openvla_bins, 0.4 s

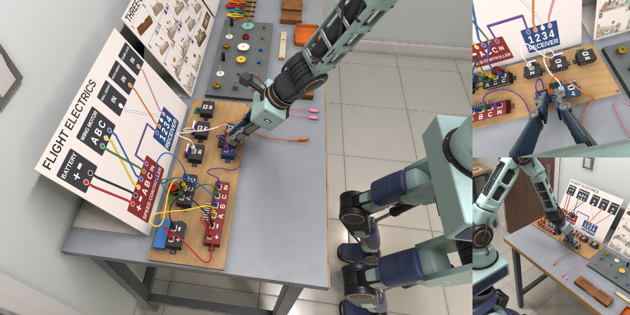R -4 -58 895, -53 42 74, 13 -82 56, 15. Base. Camera 764, -1 -57 -82

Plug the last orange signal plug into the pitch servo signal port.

141 116 111 126 137 120 45 128 128 128
